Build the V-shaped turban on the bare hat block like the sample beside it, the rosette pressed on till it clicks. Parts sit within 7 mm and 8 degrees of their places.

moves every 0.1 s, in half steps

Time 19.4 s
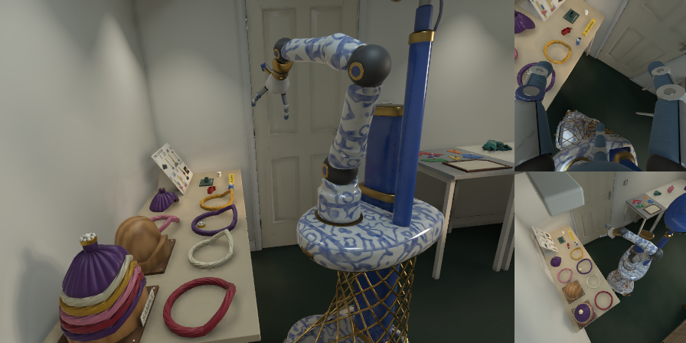C518 R516516532487570570599504514142t500418647i571541647m429541647e567491420

hold
R500494500
R500480500e500482500
R500464500e500464500
R500456500e500456500
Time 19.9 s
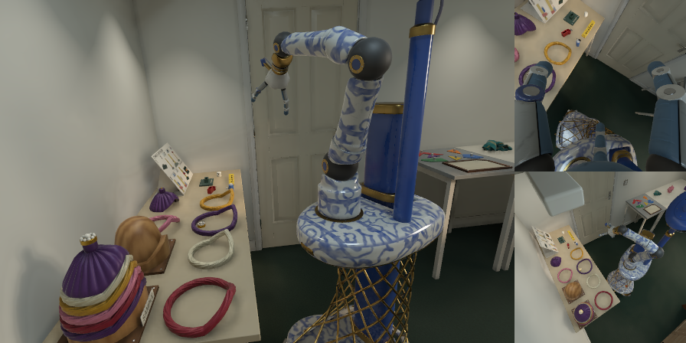C518 R516510532487570570599504514142t500418647i571541647m429541647e567488420

R500456500e500458500
R500464500e499460498
R500482500e499474498
hold
hold
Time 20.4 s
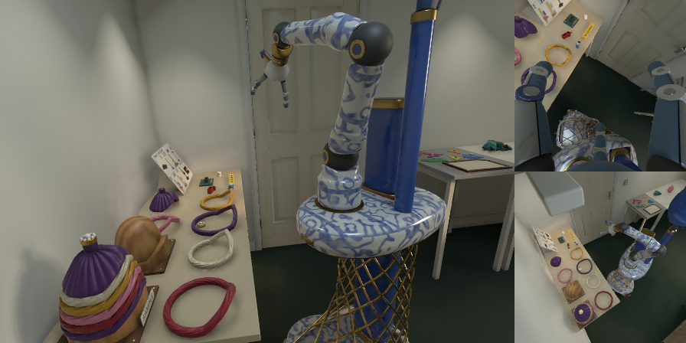C518 R516504532487570570599504514142t500418647i571541647m429541647e567480420

hold
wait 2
B498498497
B492494491
B485489483
B478484474
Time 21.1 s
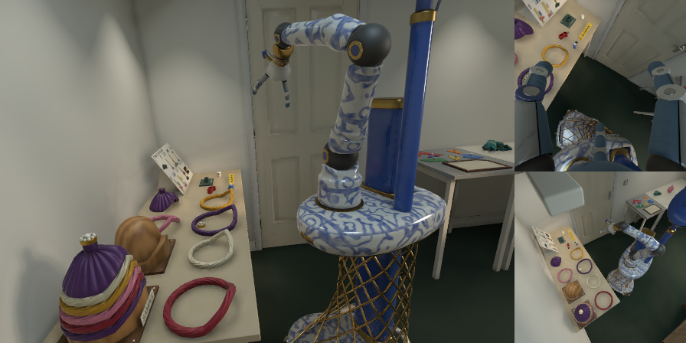C518 R520504536489570571599504512142t500418647i571541647m429541647e568480424

B472480467
B467477461
B463474457
B460472453
B459472452
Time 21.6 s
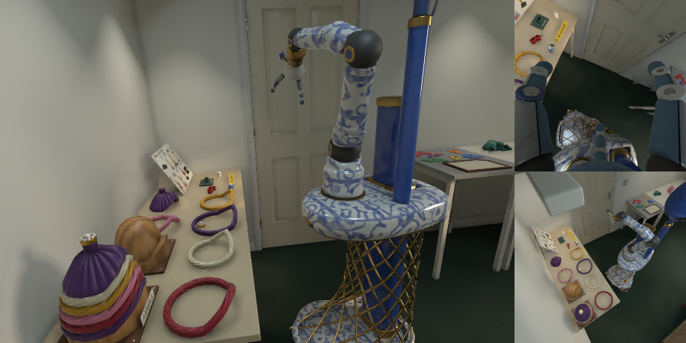C518 R541504564499570572600504497142t500418647i571541647m429541647e572480445

B459472452
B460472453
B463474456
B467477461
B472480467
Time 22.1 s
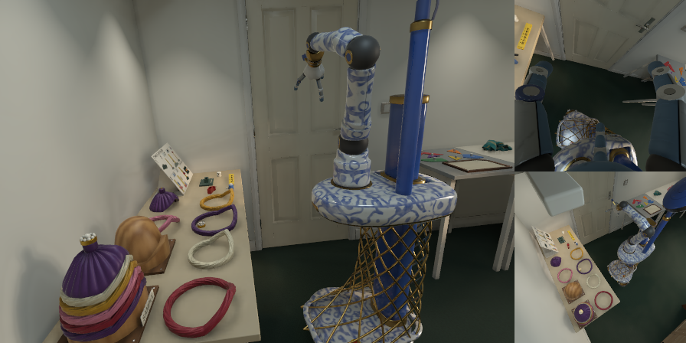C518 R571504590511570571598504480142t500418647i571541647m429541647e581480468

R499498498 B478484474
B485489482
B492494491
hold
hold
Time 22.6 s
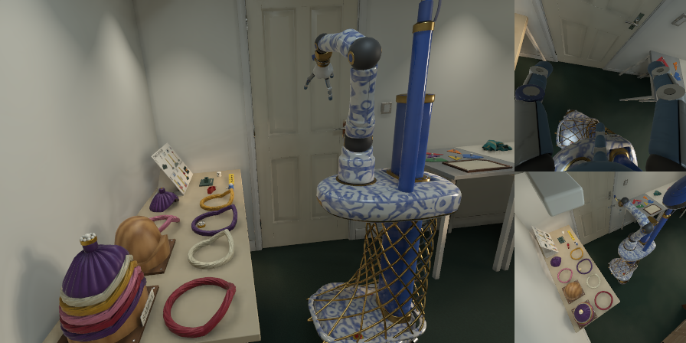C518 R582504598515570570597504475142t500418647i571541647m429541647e585480476

hold
hold
hold
hold
R498502505499496498500
R493508514498488495500
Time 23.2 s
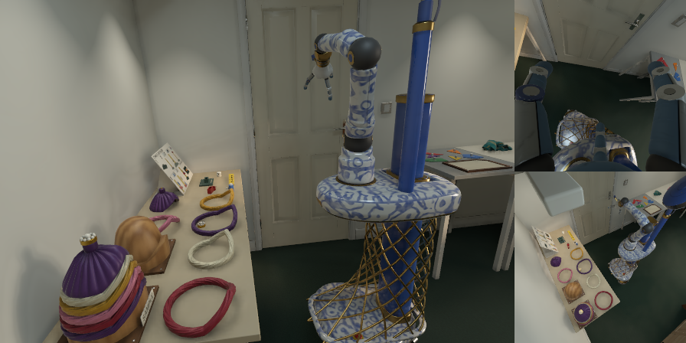C518 R582504599515570570597503476142t500418647i571541647m429541647e585480476

R487514525498480490500
R482522534495474485500
R475530544496466480500
R464538553494456476500
R453548558494448472500
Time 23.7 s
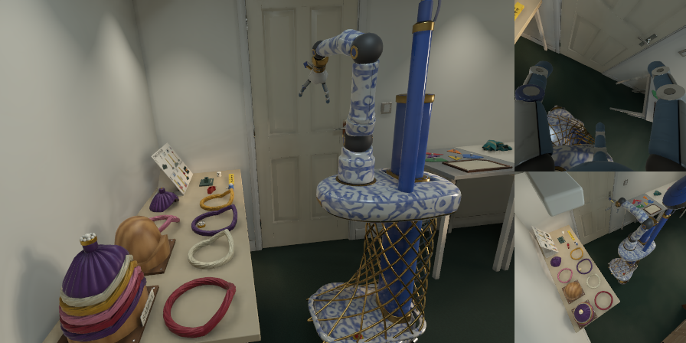C518 R575511609506571570599487504142t500418647i571541647m429541647e590475485

R441560561497440469500
R425574559498432466500
R411590556500426461500
R393604549503418457500
R376620537504410455500
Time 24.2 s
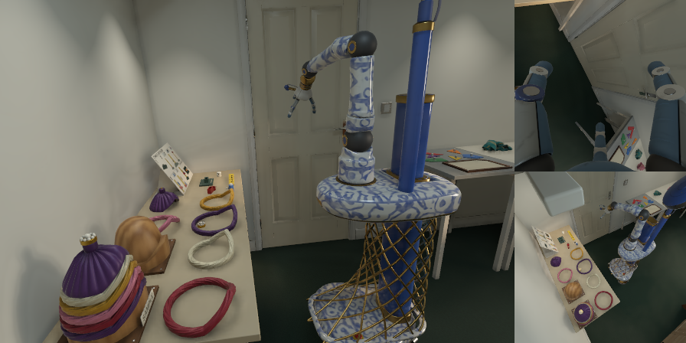C518 R554533624488574566568457560142t500418647i571541647m429541647e594471509

R362636519508402453500
R352650497512394453500e454516614
R348660472518388451500e433528606
R354662455525384452500e418538597
R375652450533384455500e416546583
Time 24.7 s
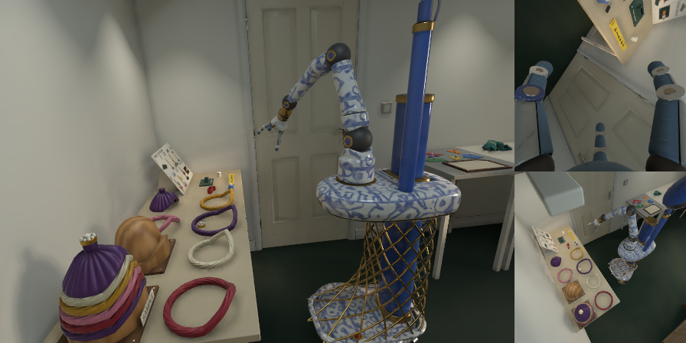C518 R515573622464578551469438572142t500418647i571541647m429541647e580476538

R403634453541386458500e421550565
R426612460549388461500e428550551
R443590475555392467500e437548541
R455574482562394471500e441546535
R463564486567396473500e444546527
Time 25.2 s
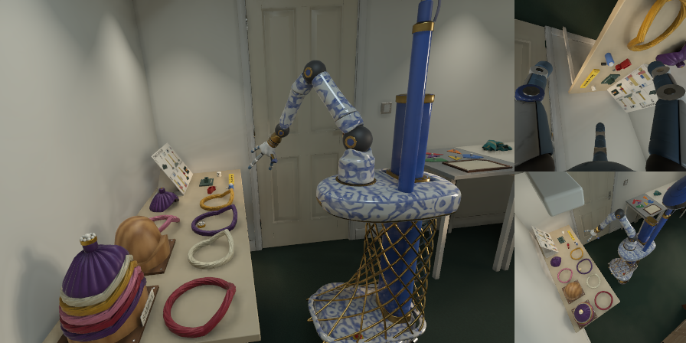C518 R495602613445573539417450477142t500418647i571541647m429541647e560489551

R469558483570398476500e443548519
R469556474569400479500
R465554461571402482500
R462552449573402488500e421560484
R461548436573404492500e415566470
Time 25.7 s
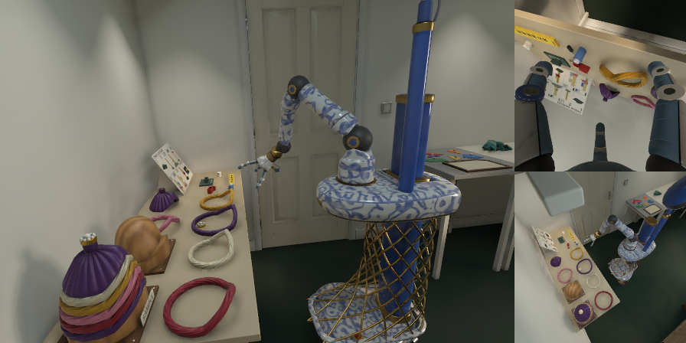C518 R485617604427564524475507403142t500418647i571541647m429541647e543504553

R464542426572404495500e417568455
R469536420570406500500e423568444
R472528416567410503500e432566438
R477520416562414508500e439566435
R484514418557418510500e450562435
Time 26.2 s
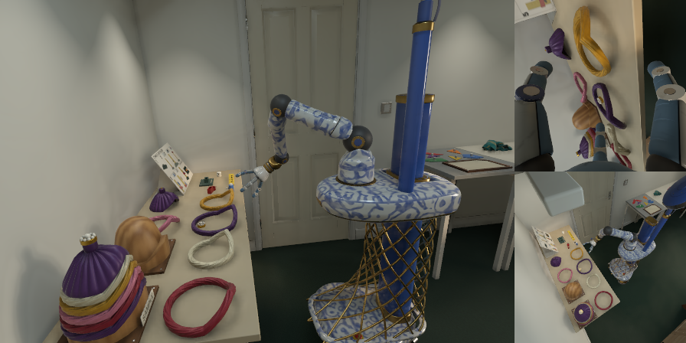C518 R476626582419558495550563441142t500418647i571541647m429541647e523521538

R489510420551424513500e459558435
R494506426545430513500e468554442
R496502432538438512500e476546445
R499500442532446512500e482540449
R502498449525454513500e487536460
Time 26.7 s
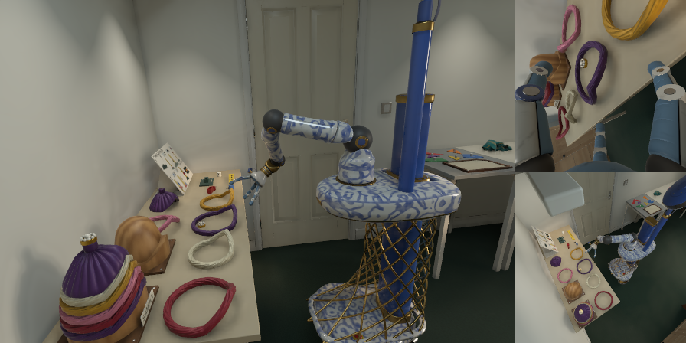C518 R475627562425558468559580507142t500418647i571541647m429541647e515534521

R501498458517462510500e491528469
R502498469512472508500e494520476
R502498480509482505500e496514482
R500500491503492503500
R499500498501498502500
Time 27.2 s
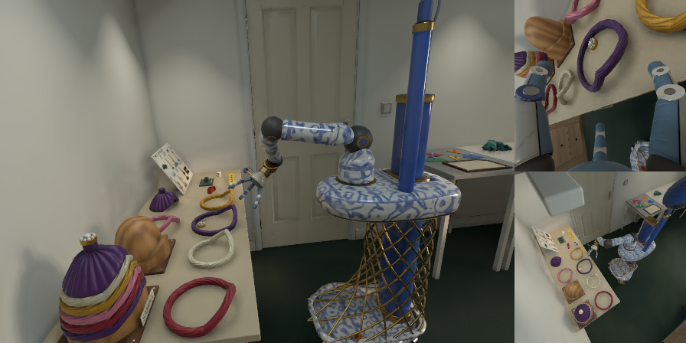C518 R475627554430558458550582530142t500418647i571541647m429541647e513539515

hold
hold
Rt500504500i498499499m502499499
Rt500505501i492496502m508496502
Rt500510503i482489506m518489506
Rt500511503i482489505m518489505
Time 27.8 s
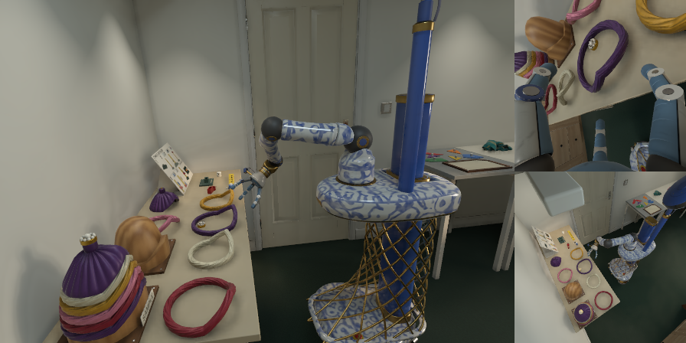C518 R475627554430558458549582530126t500426649i560535650m440535650e513539515

Rt500510502i482489503m518489503
Rt500506501i481489502m519489502
Rt500506500i481490500m519490500
Rt500506500i482490499m518490499
Rt500506499i482490497m518490497
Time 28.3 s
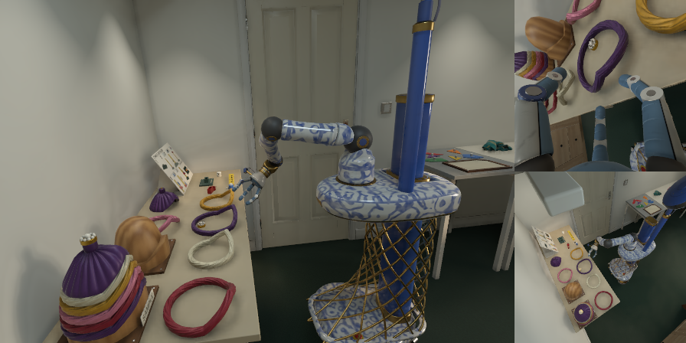C518 R475627554430558458549582530075t500438650i533519652m467519652e513539515

Rt500508499i483490496m517490496
Rt500510498i485491496m515491496
Rt500511498i487492497m513492497
R500502500t500504499i496497499m504497499
R494514496t500504499i496498499m504498499
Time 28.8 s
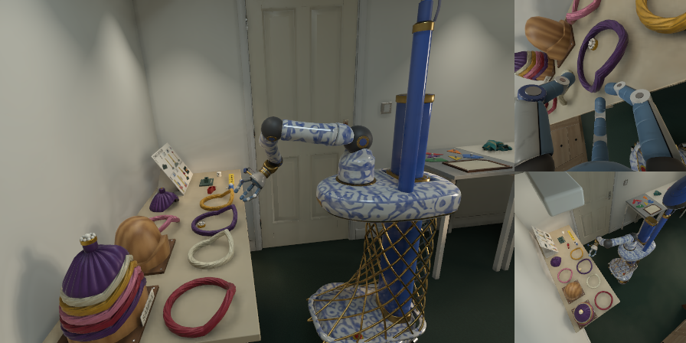C518 R475627554430558458549582530039t500450648i515508647m485508647e513539515

R486528493t500503499i497499499m503499499
R476538489500502500500
R470544487
R469536483m501499500
R470526482502502499500
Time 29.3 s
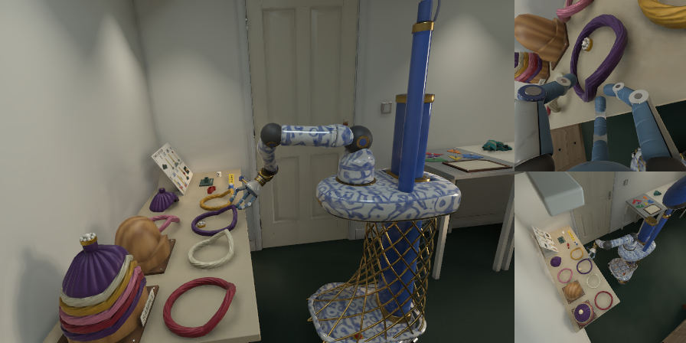C518 R468637551429557459550582529033t500453647i512507647m488507647e512545515

R478516485
R487510490
R494504496
hold
hold
Rt500507500
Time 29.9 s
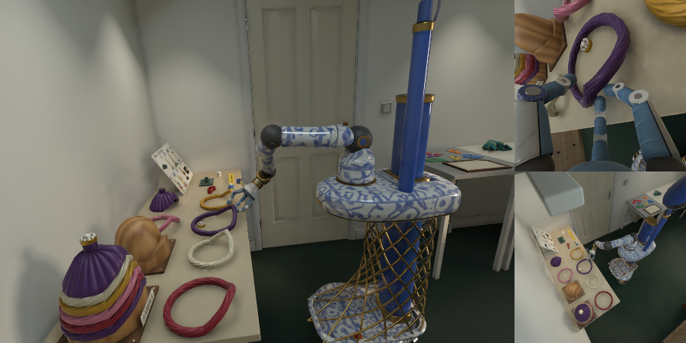C518 R465639549429558459550581529033t500453647i512507647m488507647e512547513

Rt500505501
Rt500505501
Rt500505501
Rt500506500
Rt500507500
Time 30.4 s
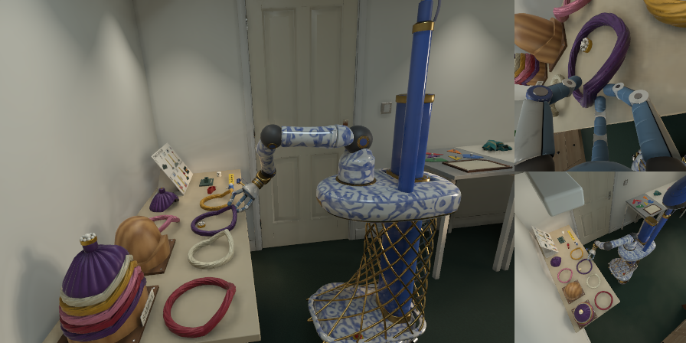C518 R465639549429558459550581529027t500462648i512507647m488507647e512547513

Rt500507500
Rt500507500
Rt500507499
Rt500507498i500499500
Ri500498500m499498499
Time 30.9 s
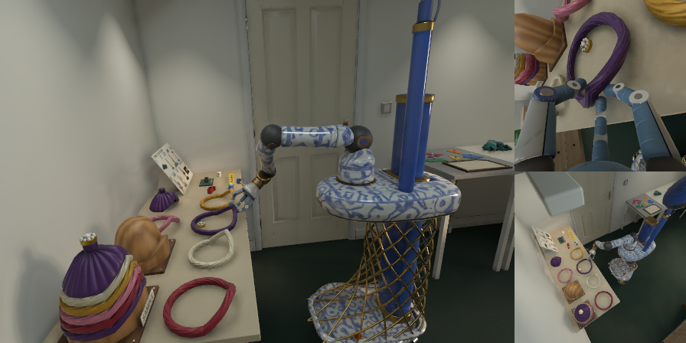C518 R465639549429558459550581529023t500468648i512508647m489508647e512547513

Ri500497500m498497499
R500496500t500505499i500496500m498496499
R500484500i500495499m499495499
R498468496
R492444491
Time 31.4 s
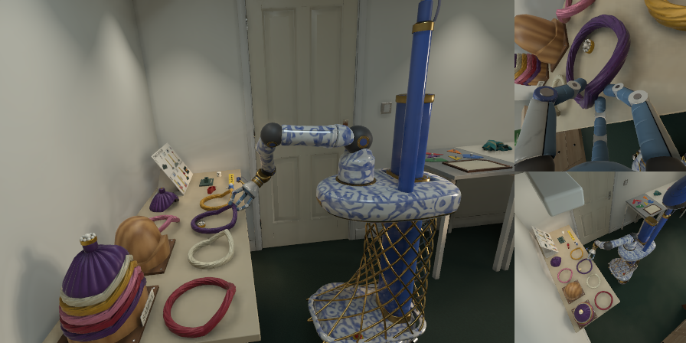C518 R465635549429558460550581529023t500468648i511507647m487507646e512544512

R486426484498502501500
R478424470
R470430461500504500500
R470446461
R476462469500502500500
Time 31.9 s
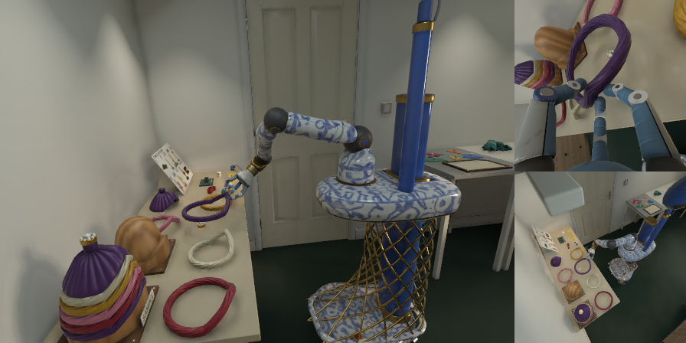C518 R458618541429558461551581528023t500468648i511507647m487507646e517529502

R485478480498502501500
R490486487
hold
hold
hold
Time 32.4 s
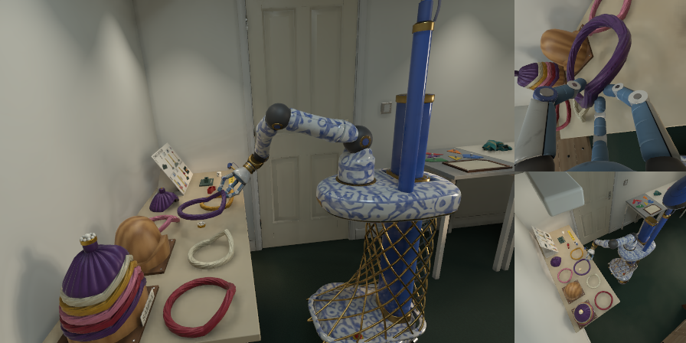C518 R456614538428558461551582527023t500468648i511507647m487507646e518526500

R494490492
R485478480500502500500
R475464467500506500500e519474459
R467452455503510501500
R459440446503512501500
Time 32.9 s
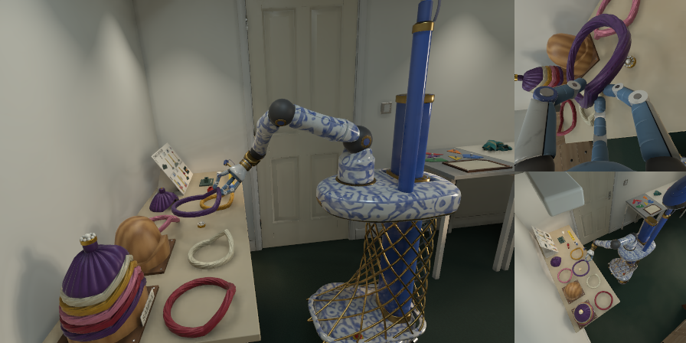C518 R451607531427558465552581526023t500468648i511507647m487507646e522521492

R454434439500512500500
R450438435500514500500
R445446430503514501500
R443456424503514501500
R440464422501516502500
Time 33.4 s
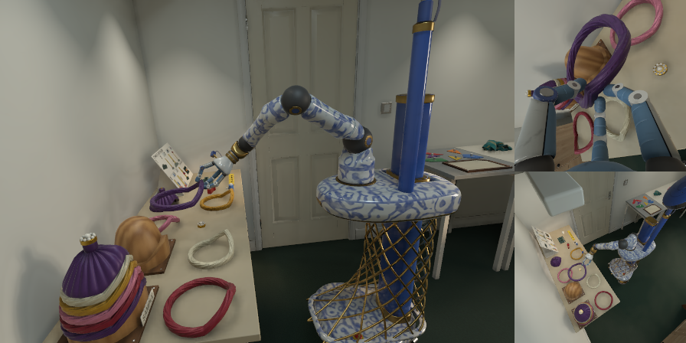C518 R436592514423559475555581520023t500468648i511507647m487507646e532511479

R437474421501516502500
R436484419503514501500
R437492416502514499500e506524465
R435496417503514501500
R435502417503514501500
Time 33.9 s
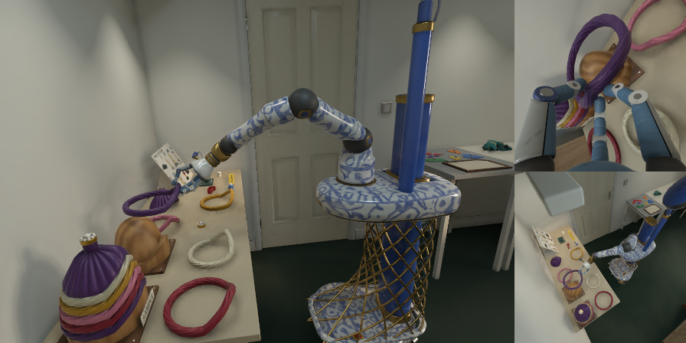C518 R418588492421560486558580514023t500468648i511507647m487507646e536515470

R437510421501512502500
R449530433501510502500
R461548451501508502500
R477552473
R489544490500502500500
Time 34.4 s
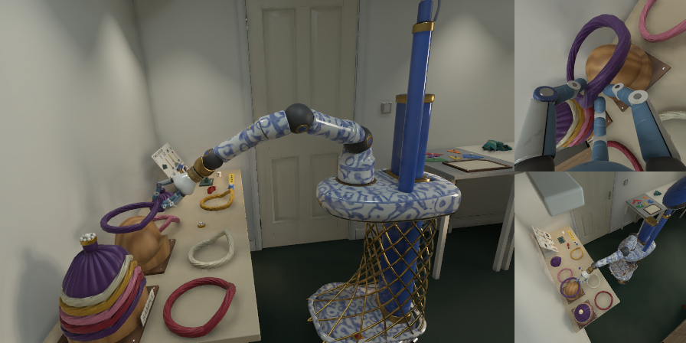C518 R406597477420560493559580510023t500468648i511507647m487507646e531526468

R497530497
R499520498
hold
hold
hold
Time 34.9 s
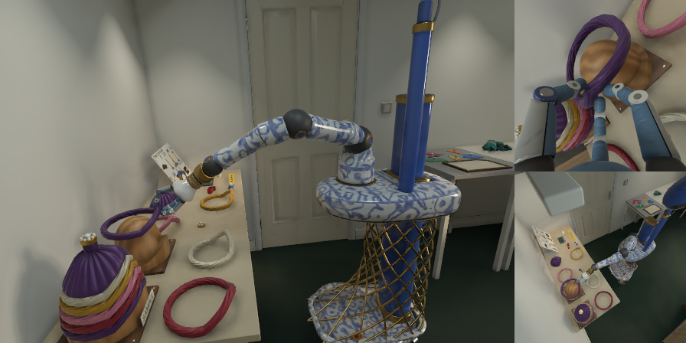C518 R406602477420560494559580509023t500468648i511507647m487507646e530529467

R499514503501500497500
R499530503500500496500
R499550503500500496500
R499562503500500496500
R500570500501500497500
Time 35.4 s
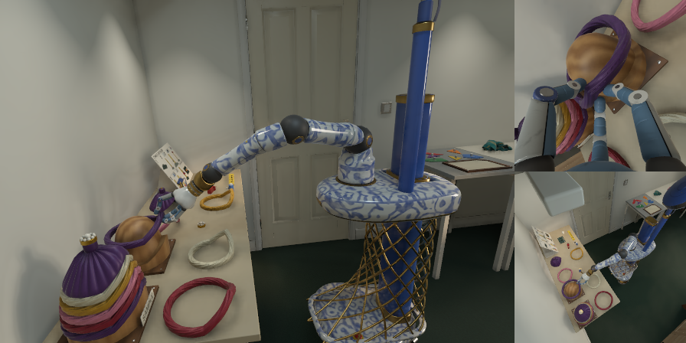C518 R406612477422563494562578509023t500468648i511507647m487507646e527535468

R500570500
R500558500
R500542500
R500528500
R500518500
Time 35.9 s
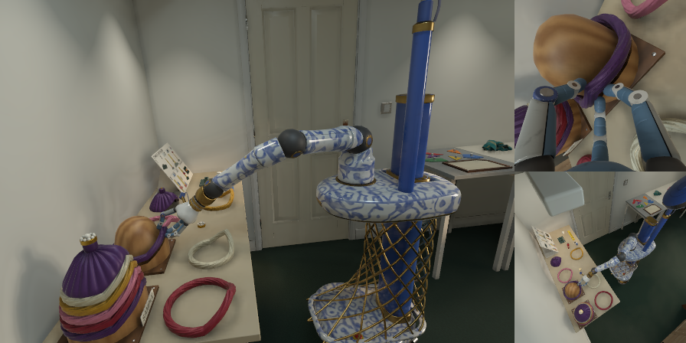C518 R406626477423563494562578510023t500468648i511507647m487507646e525546468

hold
Rm501500501
Rm503500501
Rm503500500
Rt500495500i501500500
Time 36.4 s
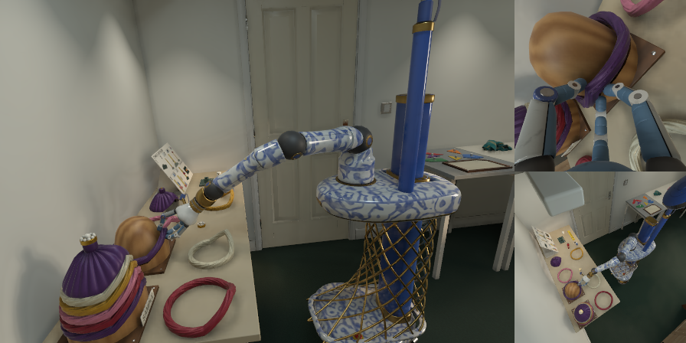C518 R406627477422563494562578510023t500469648i512507647m489508647e525547468

Rt500494500m501497499
Rt500494500m499496499
Rt500494500m497496499
Rt500493500m496498500
Rt500493500m496500500
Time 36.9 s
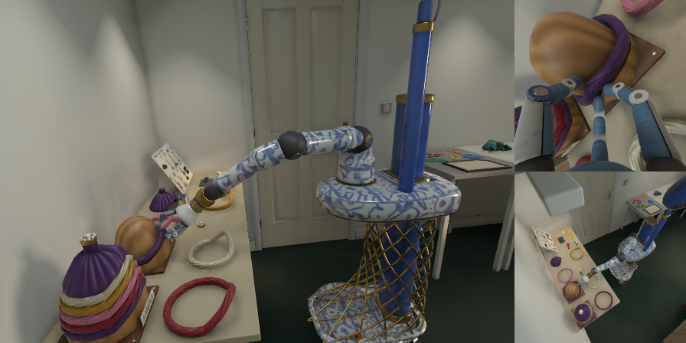C518 R406627477422563494562578510029t500459648i512507646m488504646e525547468

Rt500494499m498502500
Rt500494499m501503500
Rt500494499m502502500
Rt500496500
hold
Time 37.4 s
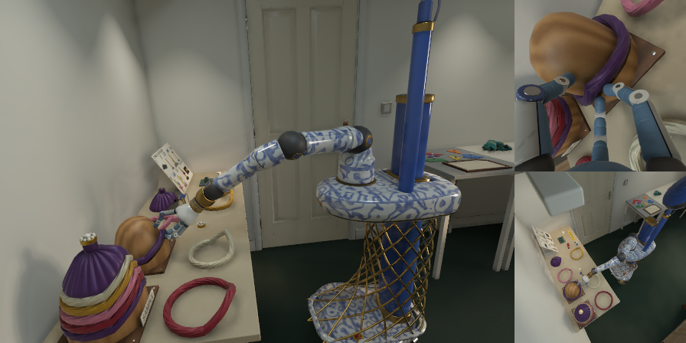C518 R406627477422563494562578510036t500450647i512507646m488507646e525547468

hold
R513492501
R530482500
R552474490500502500500
R568470481500504500500t500502499
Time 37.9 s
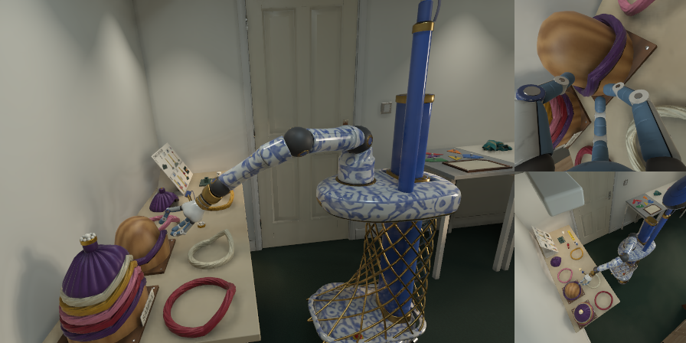C518 R414623476422563494562578509036t500450647i512507646m488507646e530543461

R580476458500506500500
R583486440500508500500t500503499
R582496427500510500500t500502500
R580500424498512501500
R580500419498512501500
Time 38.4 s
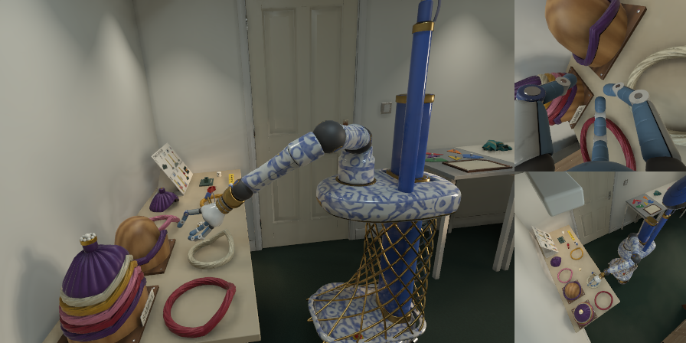C518 R435620459421561500561579504034t500453646i512507646m488507646e550537444

R578500420500512500500
R578502420500510500500
R578502420500510500500
R578500420500510500500
R577498421498512501500
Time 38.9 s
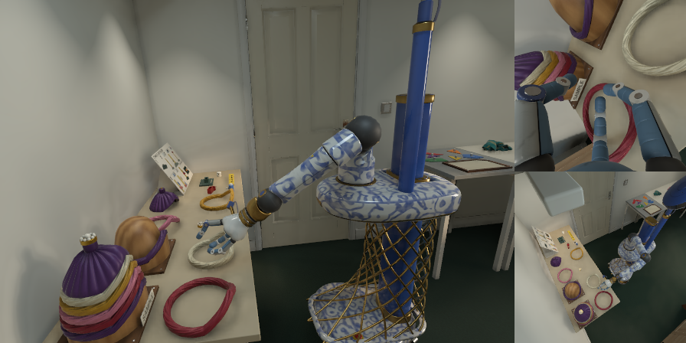C518 R456619437421561507561579497034t500453647i512507646m488507646e571534435

R577500421498512501500
R577500421501510502500
R577500421501510502500
R575498421498510501500
R575498421498510501500
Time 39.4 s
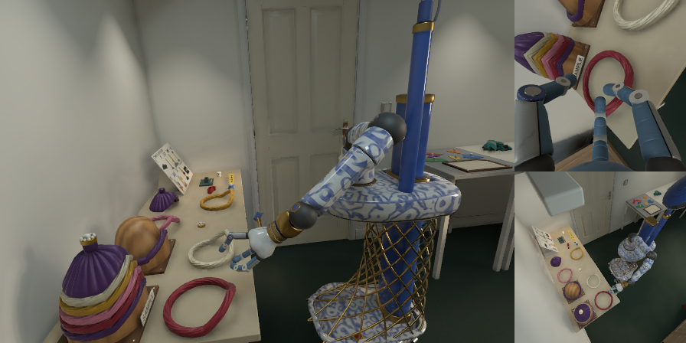C518 R476619416421560515559580491034t500453647i512507646m488507646e586532432

R574500424498510501500
R566508427500510500500
R554518435500510500500
R525528456
R498534481498502501500
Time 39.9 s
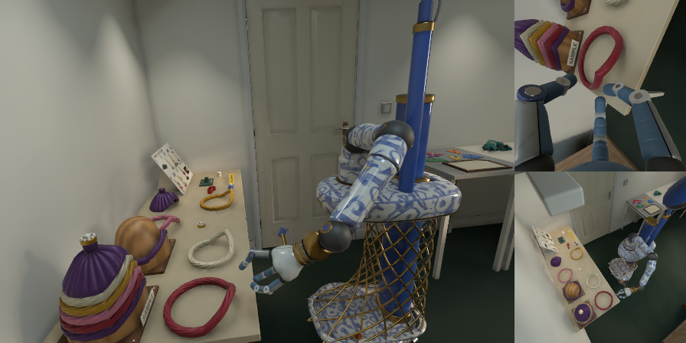C518 R489624400422559520558580486034t500453647i512507646m488507646e591538430

R488528497
R489516500500500500500
hold
hold
hold
R500500500
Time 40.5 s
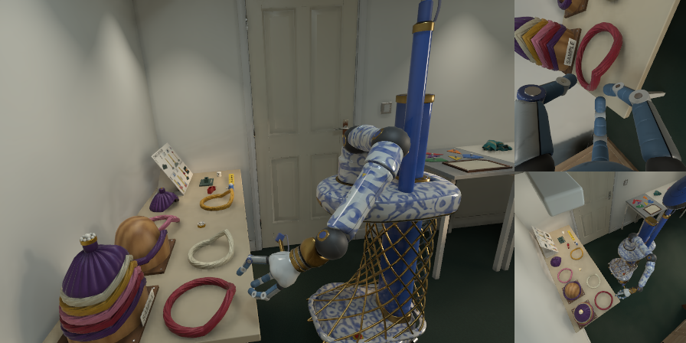C518 R487627400422559521558580485034t500453647i512507646m488507646e588542429

hold
R496504502
R488514503
R477524503
R471534504
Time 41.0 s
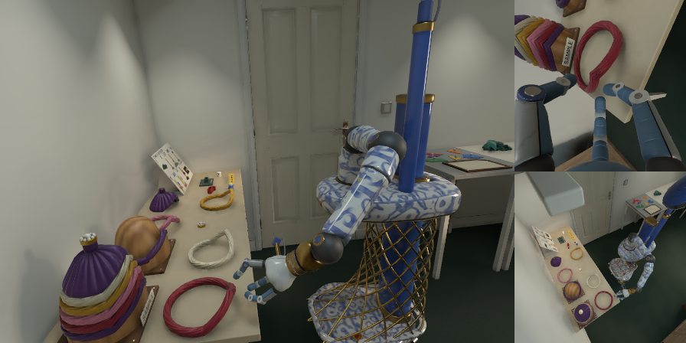C518 R484631400422559521558580485034t500453647i512507646m488507646e586545429

R467534505499500498500
R466532506
R466526508
R470518507500500500500
R478512505
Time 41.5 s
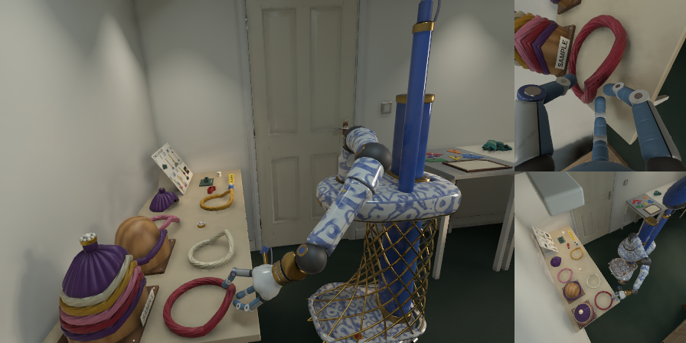C518 R475638402423560521558580485034t500453647i512507646m488507646e578552430

R485508505
R491504504
hold
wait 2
Rt500505501
hold
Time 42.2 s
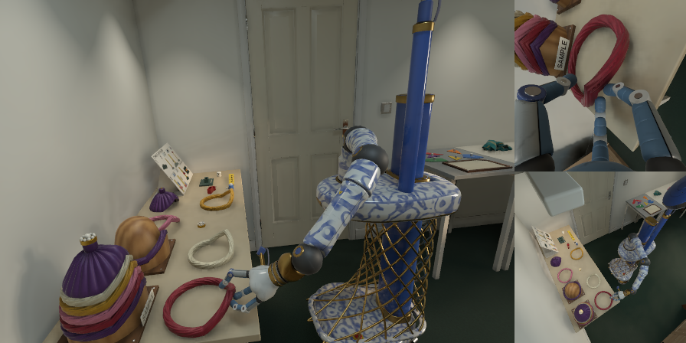C518 R474639403423560521558580485033t500454647i512507646m488507646e576553430

Rt500505501
R500500500t500506500
Rt500506500
Rt500506500
Rt500506500
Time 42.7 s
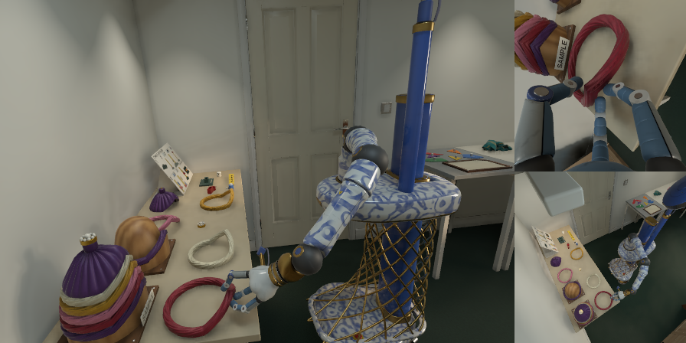C518 R474639403423560521558580485027t500463647i512507646m488507646e576553430

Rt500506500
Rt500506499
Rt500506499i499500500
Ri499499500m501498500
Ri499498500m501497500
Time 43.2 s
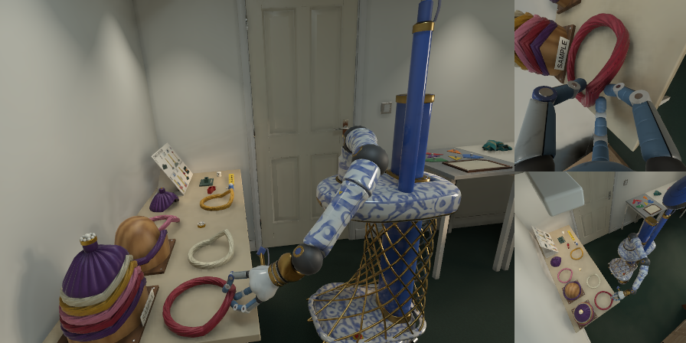C518 R474639403423560521558580485024t500469647i512508647m488508647e576553430

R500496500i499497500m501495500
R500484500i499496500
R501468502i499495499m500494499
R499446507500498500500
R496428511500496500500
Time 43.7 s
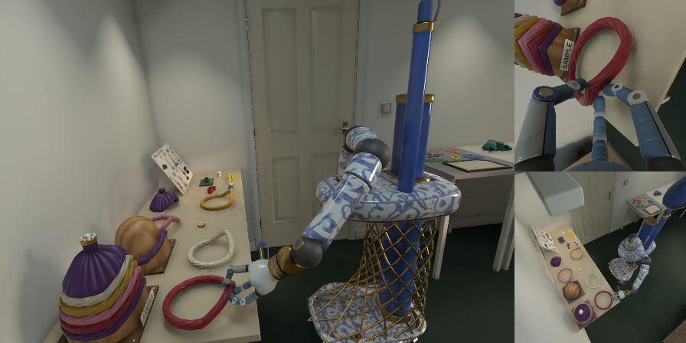C518 R473632403423560520558580486022t500468648i511506647m488505647e577547430

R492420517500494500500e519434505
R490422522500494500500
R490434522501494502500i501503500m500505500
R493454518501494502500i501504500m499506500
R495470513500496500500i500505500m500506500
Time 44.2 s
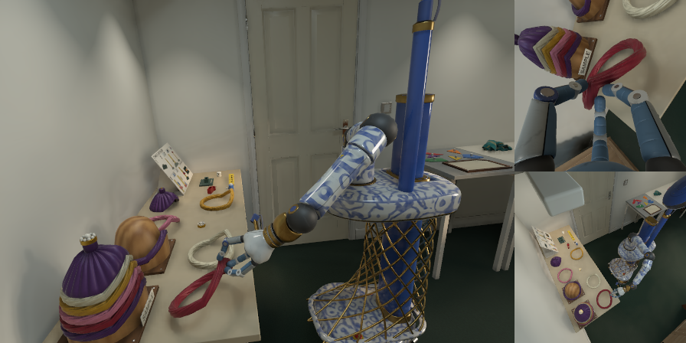C518 R471614408421560515559580489020t500471647i511507646m489507646e581532433

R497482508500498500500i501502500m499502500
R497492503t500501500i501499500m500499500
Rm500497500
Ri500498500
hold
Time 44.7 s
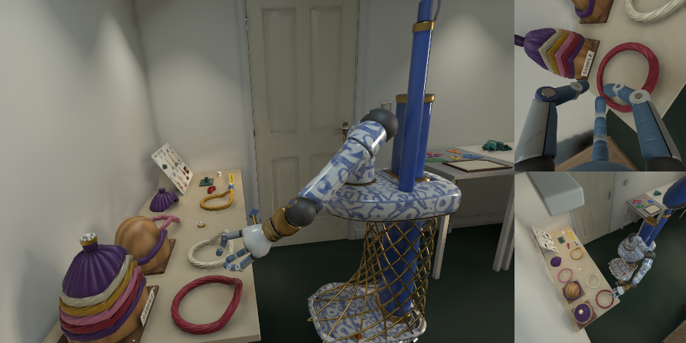C518 R471612409421560515559580490020t500473647i512507646m488507646e581530433

Rt500495500
Rt500494500
Rt500494500
Rt500494500
Rt500493500
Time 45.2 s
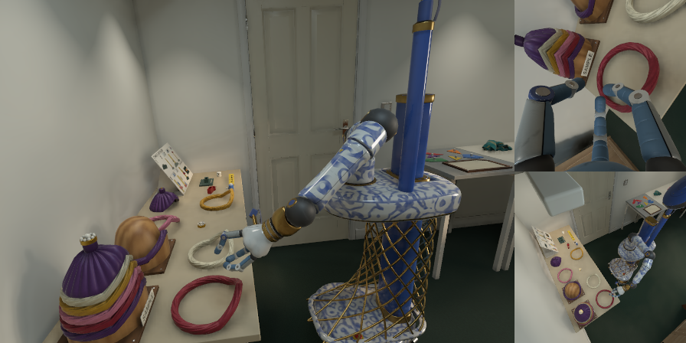C518 R471612409421560515559580490025t500465647i512507646m488507646e581530433

Rt500493500
Rt500493500
Rt500493500
Rt500494500
hold
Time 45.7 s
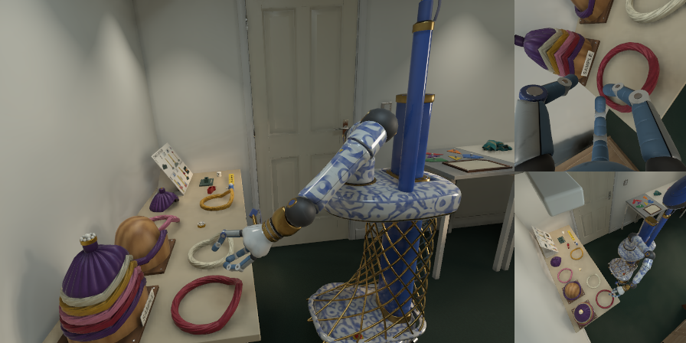C518 R471612409421560515559580490032t500454647i512507646m488507646e581530433

hold
hold
R513500501500498500500
R527502501500496500500
R546508502500494500500
R562516501500494500500
